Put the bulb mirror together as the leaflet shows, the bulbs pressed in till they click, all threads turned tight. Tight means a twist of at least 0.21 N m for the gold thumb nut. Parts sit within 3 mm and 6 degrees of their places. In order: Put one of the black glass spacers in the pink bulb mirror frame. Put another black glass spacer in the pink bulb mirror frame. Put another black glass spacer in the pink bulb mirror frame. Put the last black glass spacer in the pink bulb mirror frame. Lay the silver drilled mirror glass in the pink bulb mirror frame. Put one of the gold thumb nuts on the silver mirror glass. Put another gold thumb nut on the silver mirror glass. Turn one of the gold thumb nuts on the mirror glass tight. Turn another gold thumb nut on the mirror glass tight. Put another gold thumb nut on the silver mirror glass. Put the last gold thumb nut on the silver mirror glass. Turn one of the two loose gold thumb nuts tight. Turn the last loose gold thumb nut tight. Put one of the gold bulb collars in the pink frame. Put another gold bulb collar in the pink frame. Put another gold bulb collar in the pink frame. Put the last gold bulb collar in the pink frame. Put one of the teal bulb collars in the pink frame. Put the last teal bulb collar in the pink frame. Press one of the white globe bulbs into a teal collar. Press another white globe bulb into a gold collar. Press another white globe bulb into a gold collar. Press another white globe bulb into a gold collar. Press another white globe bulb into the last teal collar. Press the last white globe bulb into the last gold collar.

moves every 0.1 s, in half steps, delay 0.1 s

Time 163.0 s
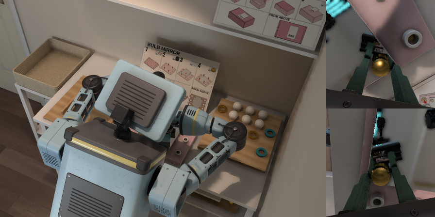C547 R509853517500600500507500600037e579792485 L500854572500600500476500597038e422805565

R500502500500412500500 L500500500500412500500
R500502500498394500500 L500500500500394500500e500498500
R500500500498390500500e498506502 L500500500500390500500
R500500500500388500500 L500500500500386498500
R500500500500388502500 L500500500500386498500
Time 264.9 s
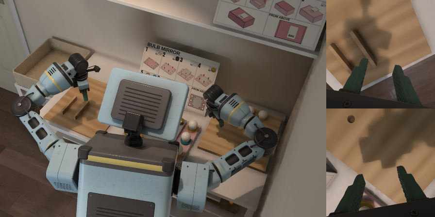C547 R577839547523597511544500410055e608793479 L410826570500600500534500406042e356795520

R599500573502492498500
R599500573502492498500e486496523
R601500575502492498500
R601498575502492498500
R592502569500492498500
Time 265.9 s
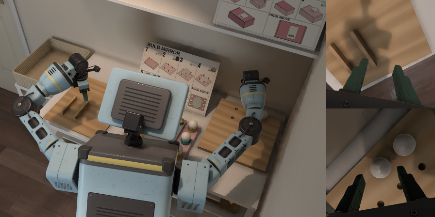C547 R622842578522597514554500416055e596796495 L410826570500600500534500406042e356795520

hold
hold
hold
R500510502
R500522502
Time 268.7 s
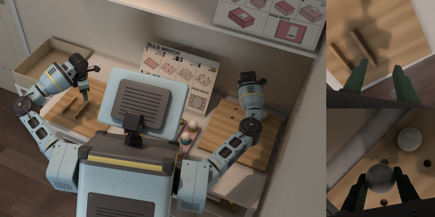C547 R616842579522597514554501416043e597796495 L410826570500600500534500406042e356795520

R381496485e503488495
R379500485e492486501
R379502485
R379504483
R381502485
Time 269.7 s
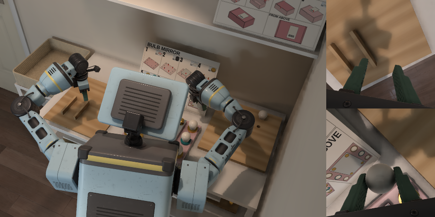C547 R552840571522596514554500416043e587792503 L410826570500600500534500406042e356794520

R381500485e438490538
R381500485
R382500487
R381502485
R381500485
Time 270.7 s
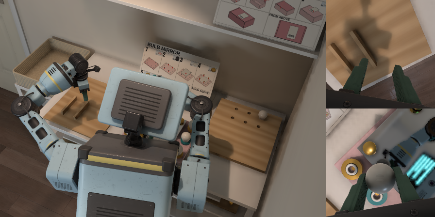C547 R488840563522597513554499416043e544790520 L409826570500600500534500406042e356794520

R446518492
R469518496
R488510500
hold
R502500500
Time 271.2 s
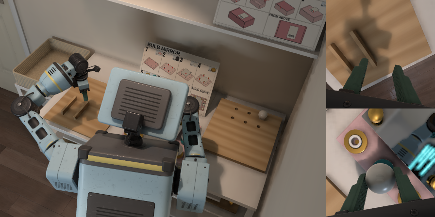C547 R475843561522597514554500416043e532792520 L410826570500600500534500406042e356794520

hold
R500506498
R497520496
R497528496
R500526498
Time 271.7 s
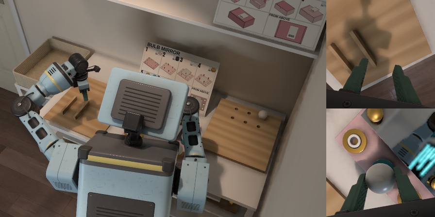C547 R475845560522597514554500416043e533793520 L410826570500600500534500406042e356794520

R500522500
R500520500
R500518500
R500516500
R500516500
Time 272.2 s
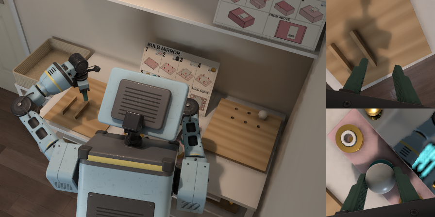C547 R475852560522597514554500416043e533796521 L410826570500600500534500406042e356794520

R500520500
R500522500
hold
hold
R500510500
R500500500
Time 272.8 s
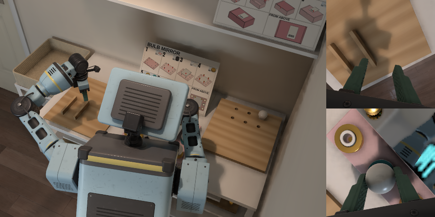C547 R475852560522596515554500416043e532796521 L410826570500600500534500406042e356795520

R500496500
hold
hold
hold
R500500500
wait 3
R500500500500500500511
hold
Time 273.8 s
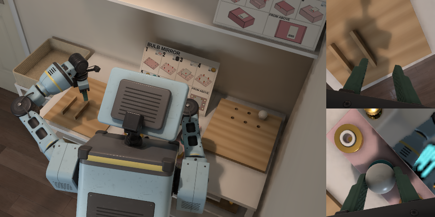C547 R475852560522597514554500416043e533796521 L410826570500600500534500406042e356794520

hold
hold
R500498500
R504480499
R510456500
R535444502
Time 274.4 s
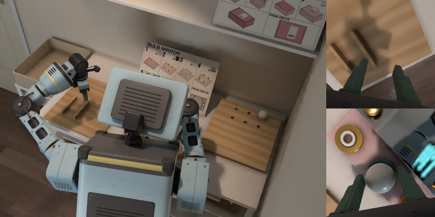C547 R475850560522597514554500416054e533795521 L410826570500600500534500406042e356795520

R566446504
R599464508
R618486509
R626498510
R626500510
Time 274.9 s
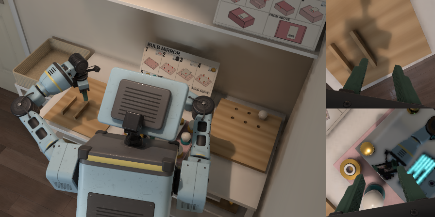C547 R495839562522597514554501416054e551790519 L410826570500600500534500406042e356795520

R626500510
R625500508
R627500507
R628500509
R626500510
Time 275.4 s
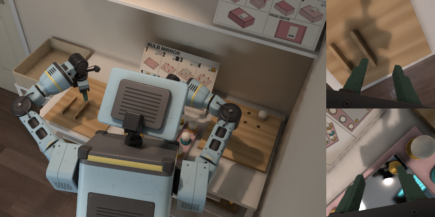C547 R530839564521597515554501416054e578791509 L410826570500600500534500406042e356795520

R626500510e562502452
R626500510e556498451
R628498509
R625498508
R626500510498500498500
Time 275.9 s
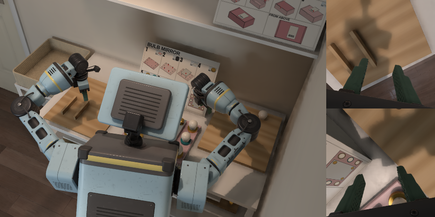C547 R564839567521597515554501416054e595793495 L410826570500600500534500406042e356795520

R626500510
R626498510500500500500
R626498510
R627500507
R624500510
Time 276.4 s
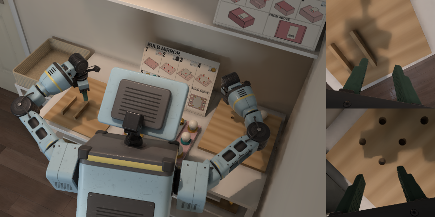C547 R599839569521597514554500416054e603795487 L410826570500600500534500406042e356794520

R624498510
R614500510
R601502508
R574510507
R552520505500500498500
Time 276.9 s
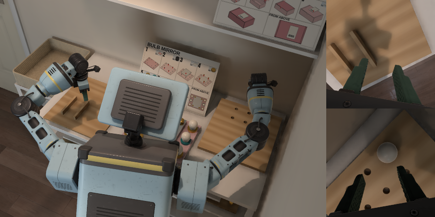C547 R631839571521597514554501416054e601796489 L410826570500600500534500406042e356794520

R525516506
R507506503
hold
R500500500
hold
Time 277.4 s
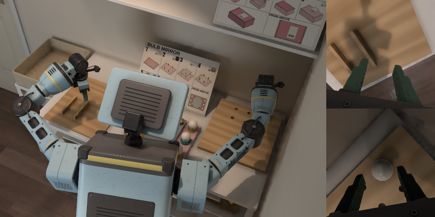C547 R638842572521597514554500416054e599798493 L410826570500600500534500406042e356794520

R500508502
R500520500
R500532500
R502540500
R500544502
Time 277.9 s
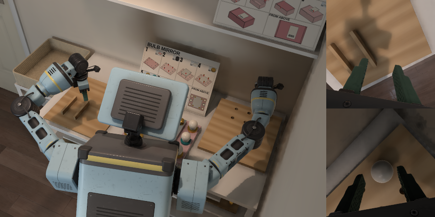C547 R638846572522597514554500416054e599800492 L410826570500600500534500406042e356794520

R500542500
R500534500
R500526500
R500514500
hold
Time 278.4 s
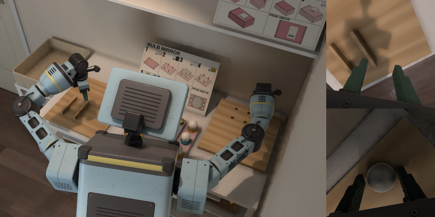C547 R638856572522597514554500416054e600804492 L410826570500600500534500406042e356794520

hold
R500500500500500500460
R500500500500500500460
R500500500500500500490
R500500500500500500490
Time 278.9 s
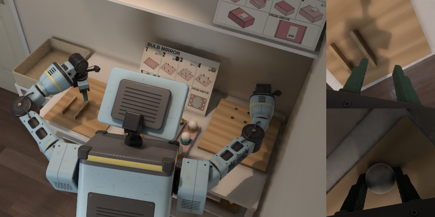C547 R638857572522597514554500416044e600804492 L410826570500600500534500406042e356794520

R500500500500500500490
R500500500500500500490
hold
R500482500
R498458500
R481434497500498500500
R458422495e511458484
R428438493500496500500
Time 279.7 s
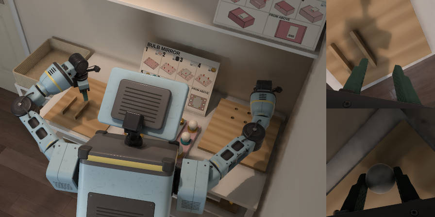C547 R637849572522597514555500416043e600801491 L410826570500600500534500406042e356794520

R399466492500494500500
R384488489500494500500
R380496489498494502500
R376500488498494502500
R374502488500494502500
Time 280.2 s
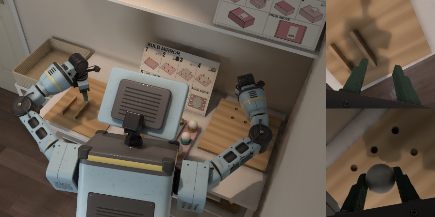C547 R610839569522596515559500419043e604796485 L410826570500600500534500406042e356794520

R374502490500494502500e489492516
R374502490498494502500e482490524
R374502490498494500500e471490530
R375504492500494500500e466490539
R376502498500494500500
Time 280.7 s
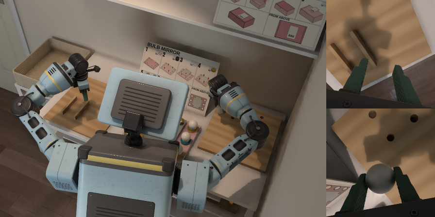C547 R577840566521597516563500422043e601794490 L410826570500600500534500406042e356794520

R377500504500494502500
R376500512500494502500
R378500520500494500500
R378500524500494500500
R378502524500494500500
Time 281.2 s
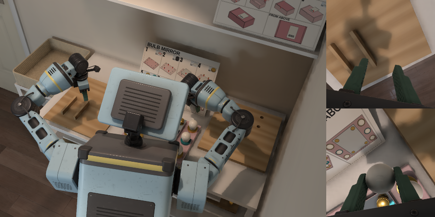C547 R543840568520597517567500426043e585792504 L410826570500600500534500406042e356794520

R378502524500494500500
R378500524502494502500
R381498526502494502500e399492537
R379500526500494500500
R388502522500494500500
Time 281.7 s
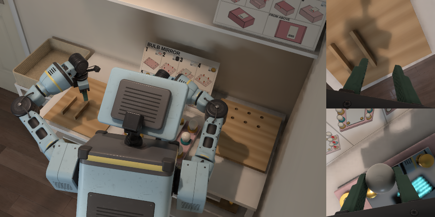C547 R510840575518597518571500429043e559792517 L410826570500600500534500406042e356795520

R402506518502494500500
R426512516
R449520511
R473516507500498502500
hold
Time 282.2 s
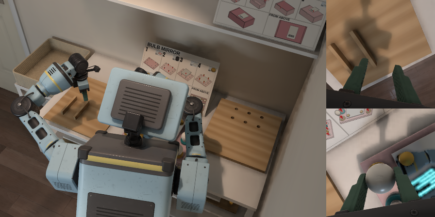C547 R486843580518597519573499432043e535793521 L409826570500600500534500406042e356795520

hold
hold
R523500516
R542498529
R533498523500500500500
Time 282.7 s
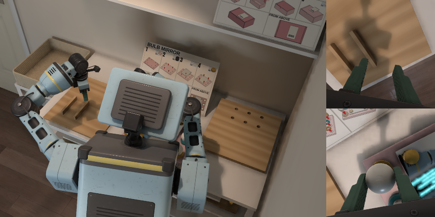C547 R487843581517597519574500433043e535794521 L409826570500600500534500406042e356795520

hold
R500500500
hold
R498500498
R486500492
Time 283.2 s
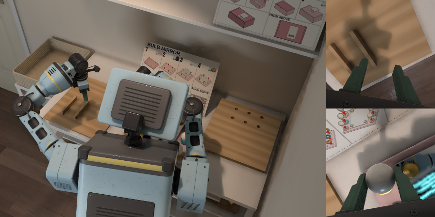C547 R491843584517597519574500433043e537794521 L409826570500600500534500406042e356795520

R475500484
R472500481
R474500482
R484502489
hold
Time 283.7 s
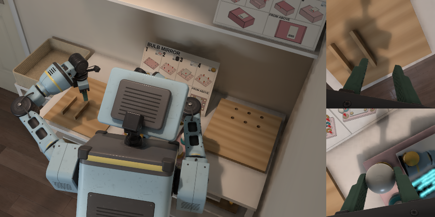C547 R485843581517597519574500433043e534794521 L410826570500600500534500406042e356795520

hold
hold
R500514498
R500526498
R500530500
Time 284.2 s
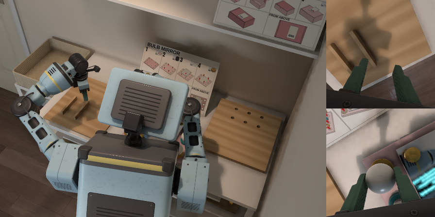C547 R484846580517597519574500433043e534794521 L410826570500600500534500406042e356795520

R500524500
R500522498
R500518500
R500518500
R500516500
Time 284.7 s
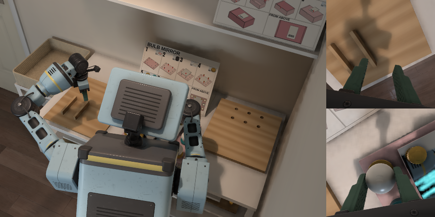C547 R484852580517597519574500433043e535798521 L410826570500600500534500406042e356795520

R500518500
R500524500
hold
hold
R500510498
R500500498
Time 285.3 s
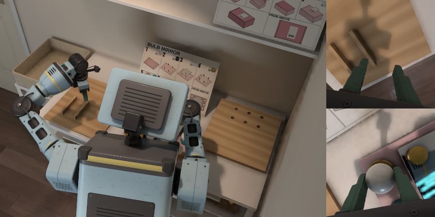C547 R484852580518596520574501433043e535798521 L410826570500600500534500406042e356795520

R500496498
hold
hold
hold
R500500500500500500500
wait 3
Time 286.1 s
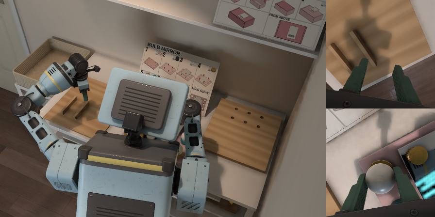C547 R485852580517597520574501433043e535798521 L410826570500600500534500406042e356795520

R500500500500500500511
hold
hold
hold
R500498500
R499482496498500498500
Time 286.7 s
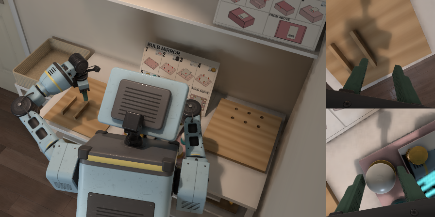C547 R485852580517597520574501433054e536798521 L410826570500600500534500406042e356795520

R501458492
R503440473496500501500
R507434448495500505500
R510440423493500507500
R515456402491500508500
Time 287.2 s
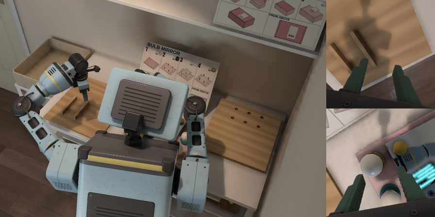C547 R485839572515597517574501433054e539792520 L410826570500600500534500406042e356795520

R516466389489500508500
R518468385489500508500e564474482
R518468385489500506500e557462477
R516470385489502506500e553466476
R516470385489502508500e551474477
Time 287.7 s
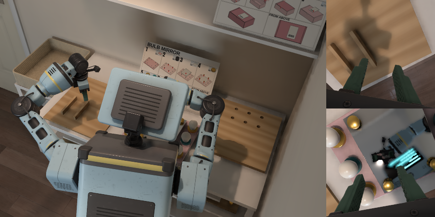C547 R490829542508599510574500433054e557785516 L410825570500600500534500406042e356795520

R516470385489500508500
R515472394489500508500
R513480406489500506500
R511494427493500505500
R507506448494500503500
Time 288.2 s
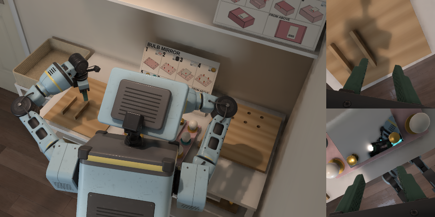C547 R494822514501600502574501433054e568780511 L410826570500600500534500406042e356795520

R503510471
hold
hold
hold
hold
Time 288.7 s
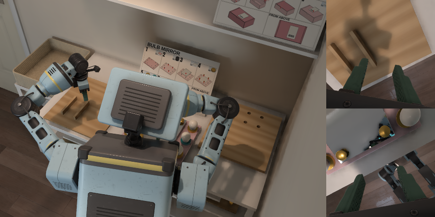C547 R494823509500600500574500433054e570780510 L410826570500600500534500406042e356795520

hold
hold
hold
hold
hold
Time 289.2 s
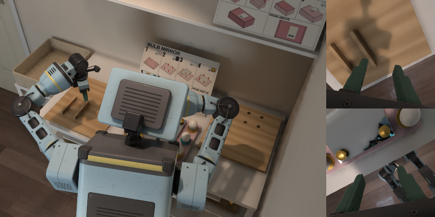C547 R494823509500600500574500433054e570780510 L410826570500600500534500406042e356795520

done
